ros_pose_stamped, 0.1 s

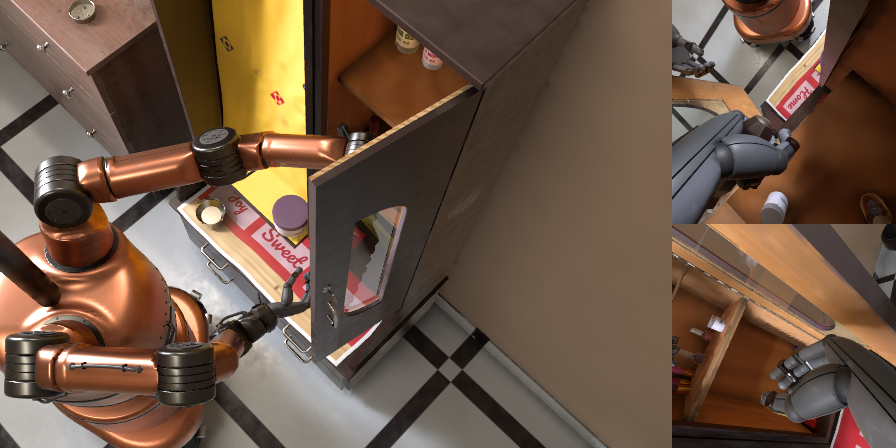R 512 57 914, 28 96 8, 86 -21 -46, 13, tips 12 27 104, 18 52 105, 3 52 105, -11 53 103. L 657 240 1012, 49 53 -70, 47 52 72, 0, tips 29 -57 85, 19 -33 58, 4 -32 58, -5 -26 54. Camera 537 -464 2425, 3 39 -92, 100 -1 3
right_pose: {position: {x: 0.5124, y: 0.0573, z: 0.9141}, orientation: {x: -0.623, y: -0.266, z: -0.468, w: 0.568}}
right_gripper: {position: 0.0128}
right_thumb: {thumb_x: 0.0123, thumb_y: 0.0268, thumb_z: 0.1043}
right_index: {index_x: 0.0177, index_y: 0.0522, index_z: 0.1053}
right_middle: {middle_x: 0.0034, middle_y: 0.0523, middle_z: 0.1055}
right_ring: {ring_x: -0.0105, ring_y: 0.0530, ring_z: 0.1025}
left_pose: {position: {x: 0.6569, y: 0.2399, z: 1.0124}, orientation: {x: 0.332, y: 0.859, z: 0.363, w: 0.143}}
left_gripper: {position: 0.0000}
left_thumb: {thumb_x: 0.0286, thumb_y: -0.0571, thumb_z: 0.0851}
left_index: {index_x: 0.0185, index_y: -0.0333, index_z: 0.0583}
left_middle: {middle_x: 0.0039, middle_y: -0.0316, middle_z: 0.0584}
left_ring: {ring_x: -0.0054, ring_y: -0.0262, ring_z: 0.0545}

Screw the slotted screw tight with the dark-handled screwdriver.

right_pose: {position: {x: 0.5127, y: 0.0570, z: 0.9139}, orientation: {x: -0.623, y: -0.265, z: -0.468, w: 0.568}}
right_thumb: {thumb_x: 0.0122, thumb_y: 0.0265, thumb_z: 0.1046}
right_index: {index_x: 0.0176, index_y: 0.0518, index_z: 0.1055}
right_ring: {ring_x: -0.0105, ring_y: 0.0530, ring_z: 0.1026}
left_pose: {position: {x: 0.6692, y: 0.2497, z: 1.0295}, orientation: {x: 0.345, y: 0.803, z: 0.456, w: 0.168}}
left_thumb: {thumb_x: 0.0264, thumb_y: -0.0700, thumb_z: 0.0729}
left_index: {index_x: 0.0189, index_y: -0.0326, index_z: 0.0509}
left_middle: {middle_x: 0.0030, middle_y: -0.0351, middle_z: 0.0551}
left_ring: {ring_x: -0.0052, ring_y: -0.0266, ring_z: 0.0523}
